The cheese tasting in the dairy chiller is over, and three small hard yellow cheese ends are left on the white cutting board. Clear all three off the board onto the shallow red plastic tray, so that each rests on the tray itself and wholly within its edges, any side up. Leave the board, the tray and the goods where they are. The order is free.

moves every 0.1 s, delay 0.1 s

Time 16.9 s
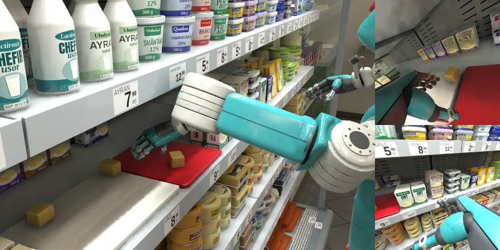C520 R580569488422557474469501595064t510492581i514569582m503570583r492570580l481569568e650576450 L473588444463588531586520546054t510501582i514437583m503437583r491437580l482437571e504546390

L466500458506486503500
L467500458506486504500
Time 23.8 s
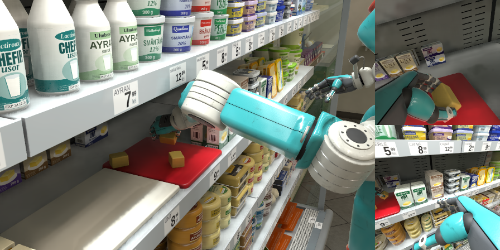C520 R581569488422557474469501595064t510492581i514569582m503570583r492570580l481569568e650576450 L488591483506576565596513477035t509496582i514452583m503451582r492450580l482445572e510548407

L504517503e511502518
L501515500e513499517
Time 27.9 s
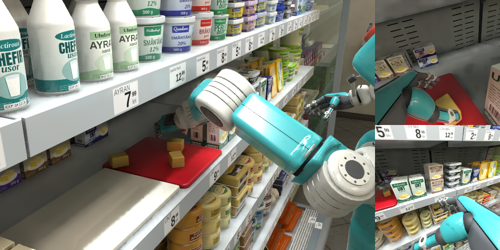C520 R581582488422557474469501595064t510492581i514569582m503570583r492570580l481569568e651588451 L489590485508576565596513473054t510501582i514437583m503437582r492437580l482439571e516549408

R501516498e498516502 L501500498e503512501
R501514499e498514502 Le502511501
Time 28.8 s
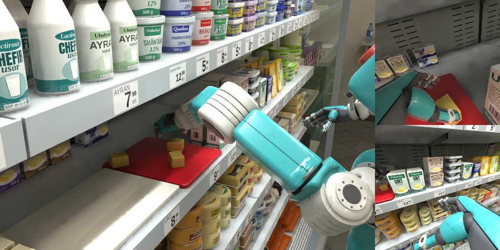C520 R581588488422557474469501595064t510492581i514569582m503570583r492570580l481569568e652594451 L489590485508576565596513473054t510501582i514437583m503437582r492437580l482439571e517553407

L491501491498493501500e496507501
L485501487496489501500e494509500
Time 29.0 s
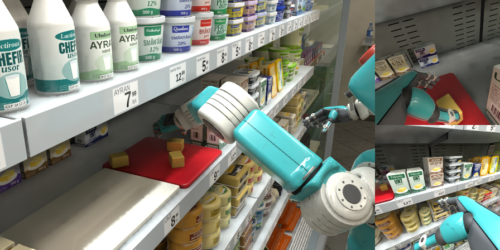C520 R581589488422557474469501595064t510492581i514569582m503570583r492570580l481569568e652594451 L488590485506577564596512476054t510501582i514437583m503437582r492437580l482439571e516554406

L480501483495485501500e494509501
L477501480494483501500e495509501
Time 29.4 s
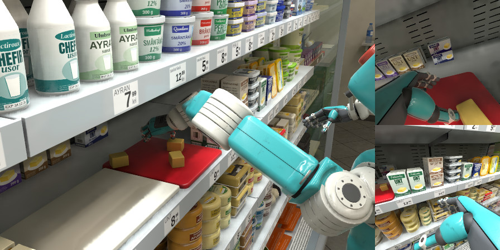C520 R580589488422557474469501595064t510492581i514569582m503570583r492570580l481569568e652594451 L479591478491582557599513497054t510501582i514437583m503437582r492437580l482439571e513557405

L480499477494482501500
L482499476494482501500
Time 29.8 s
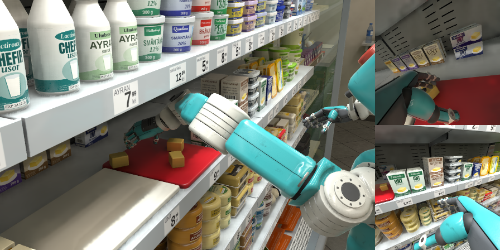C520 R580589488422557474469501595064t510492581i514569582m503570583r492570580l481569568e652594451 L469591468477586545597515522054t510501582i514437583m503437582r492437580l482439571e513557405

L488497476494483501500
L491498479495486501500
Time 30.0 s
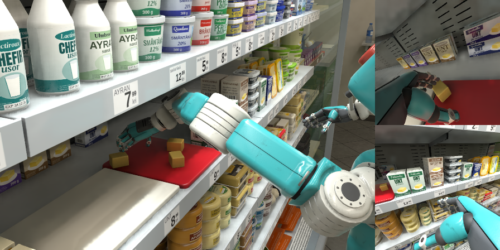C520 R580589488422557474469501595064t510492581i514569582m503570583r492570580l481569568e652594451 L466590463471588537593517533054t510501582i514437583m503437582r492437580l482439571e514557406

L494498486497491501500
L498498492498495501500
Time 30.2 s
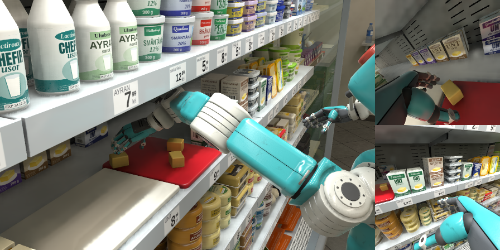C520 R580589488422557474469501595064t510492581i514569582m503570583r492570580l481569568e652594451 L463590459467589532589518541054t510501582i514437583m503437582r492437580l482439571e514557406

hold
L501500497
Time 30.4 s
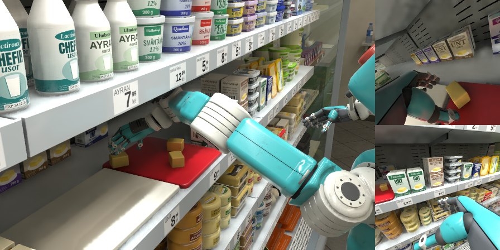C520 R580589488422557474469501595064t510492581i514569582m503570583r492570580l481569568e652594451 L463590459466589530588519544054t510501582i514437583m503437582r492437580l482439571e514557407

hold
hold
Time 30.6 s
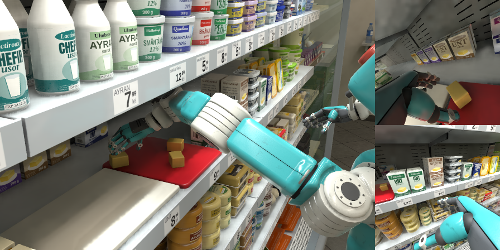C520 R580589488422557474469501595064t510492581i514569582m503570583r492570580l481569568e652594451 L463590458466589530588519544054t510501582i514437583m503437582r492437580l482439571e514558407

L499500500
L496501503
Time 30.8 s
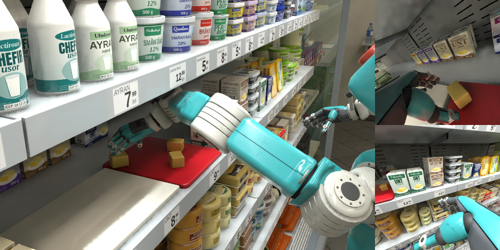C520 R580589488422557474469501595064t510492581i514569582m503570583r492570580l481569568e652594451 L463590458466589530588519544054t510501582i514437583m503437582r492437580l482439571e514558407

L492506507
L489511509t500495500i500503500m500505500r500505500l500504501
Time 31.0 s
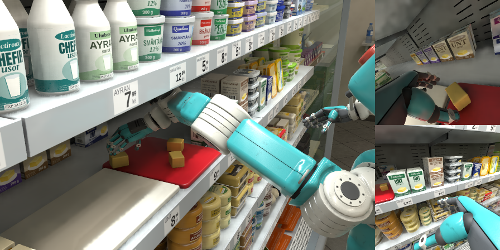C520 R580589488422557474469501595064t510492581i514569582m503570583r492570580l481569568e652594451 L461591460466589530588519544054t510501582i514437583m503437582r492437580l482439571e515561410

L493515506501501500500l500505501
L498516502t500495500i500503500m500505500r500505500l500504501
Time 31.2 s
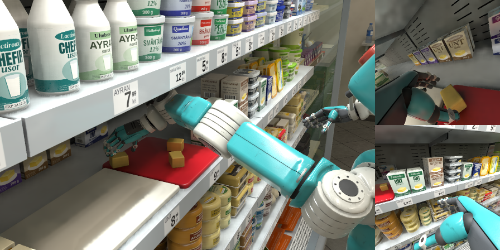C520 R580589488422557474469501595064t510492581i514569582m503570583r492570580l481569568e652594451 L458594462466589530588519543050t510499582i514439583m503440582r492440580l482442572e515565414

L500512498t500495500i500503500m500505500r500505500l500502499
L502506496t499495500i500503500m500505500r500505500l499500499
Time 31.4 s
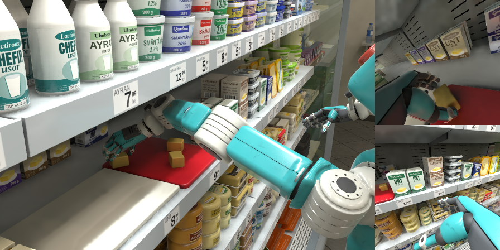C520 R580589488422557474469501595064t510492581i514569582m503570583r492570580l481569568e652594451 L458597463466589531588519543045t510496582i514441583m503442582r492443580l483446573e515567414

L503502496t499495500i500503500m500505500r500505500l499499499
Lt500496500i500503500m500505500r500505500l499498499
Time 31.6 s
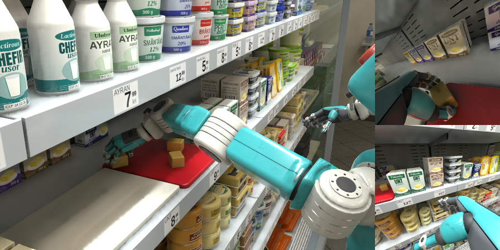C520 R580589488422557474469501595064t510492581i514569582m503570583r492570580l481569568e652594451 L458598463466589531588519543040t510494582i514443583m503445582r492446580l482447574e515567414

Lt500501500i500503500m500499500r499500500l499498498
Li500504500
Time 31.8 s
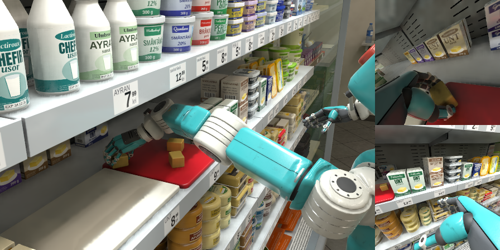C520 R580589488422557474469501595064t510492581i514569582m503570583r492570580l481569568e652594451 L458598463466589531588519543039t510494582i514444583m503446583r492447580l482447574e515567414

Lr500499500l500494498
Lt500496500i500500499m500501500l500498500
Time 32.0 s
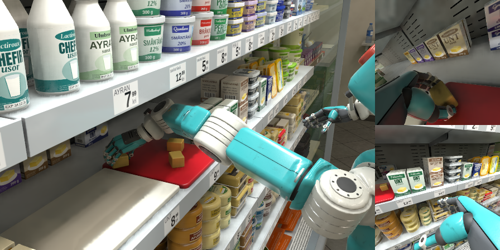C520 R580589488422557474469501595064t510492581i514569582m503570583r492570580l481569568e652594451 L458598463466589531588519543040t510495582i514446583m503445583r491446580l482446572e515567414

L503496497t500488499i500503500m500504500r500501500l500501500
L504491498t501481497i500507499m500505499r500502500l500502500
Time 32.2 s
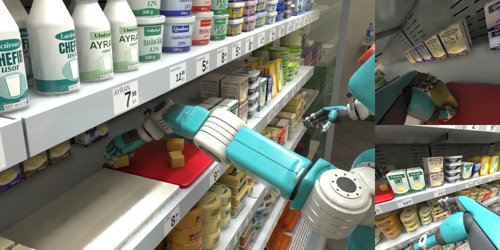C520 R580589488422557474469501595064t510492581i514569582m503570583r492570580l481569568e652594451 L458598463466589531588519543039t510494582i514445583m503445583r492446580l482443572e515566414

L505483499t501482497i500510499m500505499
L507478500t501482497i499512499m500508499r500503500l500501500
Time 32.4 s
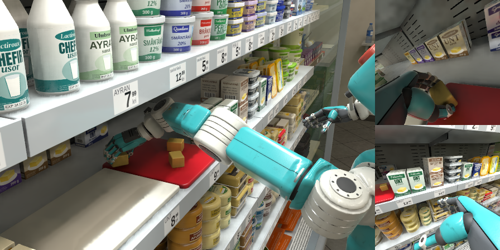C520 R580589488422557474469501595064t510492581i514569582m503570583r492570580l481569568e652594451 L458596463466589531588519543036t511492582i514445583m503446583r492446580l482445572e516566414

L507480499
L505488498e501506504
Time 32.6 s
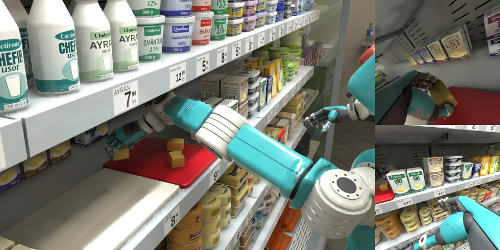C520 R580589488422557474469501595064t510492581i514569582m503570583r492570580l481569568e652594451 L459591464466589531588519543036t511492582i514446583m503447583r492447580l482445572e516565415

L503494497t501481496r500503500l500501500
hold
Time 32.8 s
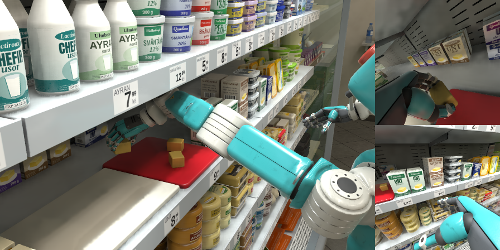C520 R581589488422557474469501595064t510492581i514569582m503570583r492570580l481569568e652594451 L460589464466589531588519543036t511492582i513446583m503447583r491448580l482446572e516566415

hold
hold
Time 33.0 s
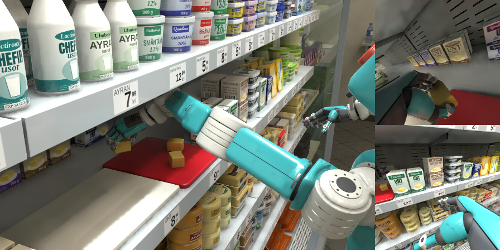C520 R580589488422557474469501595064t510492581i514569582m503570583r492570580l481569568e652594451 L459589464466589531588519543035t511492582i513446583m503447583r491448581l482447572e516566414

hold
hold
L504500496t499481496i501510498r501503499l500501500
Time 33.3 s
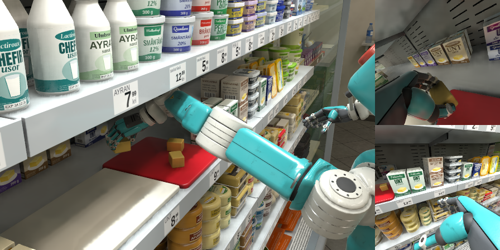C520 R580589488422557474469501595064t510492581i514569582m503570583r492570580l481569568e652594451 L459589464466589531588519543035t511492582i513446583m503447583r491448581l482447572e516566414

hold
hold
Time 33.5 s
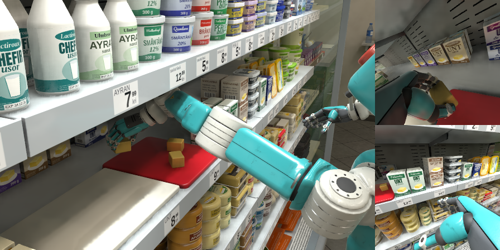C520 R580589488422557474469501595064t510492581i514569582m503570583r492570580l481569568e652594451 L460589464466589531588519543035t510492582i514447583m503447583r492448580l482447572e515565414

L503499497
hold
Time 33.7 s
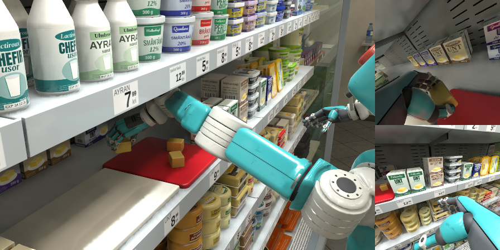C520 R580589488422557474469501595064t510492581i514569582m503570583r492570580l481569568e652594451 L460589464466589531588519543035t510492582i514447583m503447583r492448580l482448572e515565414

hold
L504500499500501500500
L507500501500504500500
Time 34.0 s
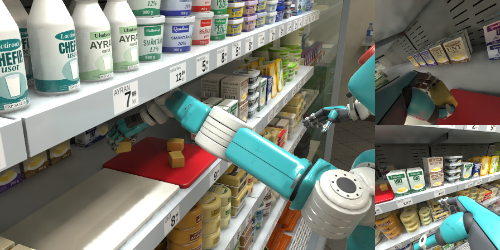C520 R580589488422557474469501595064t510492581i514569582m503570583r492570580l481569568e652594451 L460589464466589531588519543035t510492582i514447583m503447583r492448580l482448572e516565414

L513499506500510500500
L518500512500515500500
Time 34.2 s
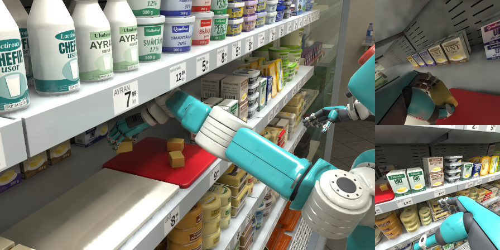C520 R580589488422557474469501595064t510492581i514569582m503570583r492570580l481569568e652594451 L461589465468589532590519539035t510492582i514447583m503447583r492448580l482448572e515564412

L522503515500518500500
L522506515500518500500
